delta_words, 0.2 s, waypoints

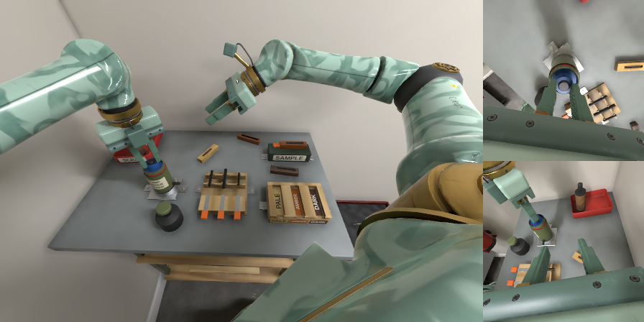R -82 258 413, -81 58 -13, -15 0 99, 47. L -230 318 303, 0 100 1, 77 0 64, 23. Base. Head -37 47. Camera 451, 0 73 68, 100 0 0

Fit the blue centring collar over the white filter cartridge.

R left 1 away 2 tipaway 0 L down 5 tipnear 1 B500500500
